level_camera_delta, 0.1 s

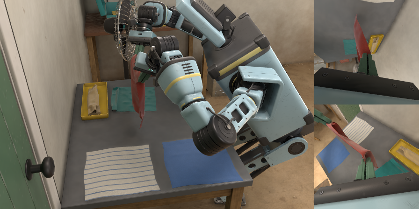R -94 516 1193, -22 76 -61, -90 8 42, 2. L -65 504 989, -39 78 50, -91 -40 -9, 2. Base. Camera 1554, -1 53 85, 100 2 0

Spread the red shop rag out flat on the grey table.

R503494501501494497502 L507504494502501498501 B500500500
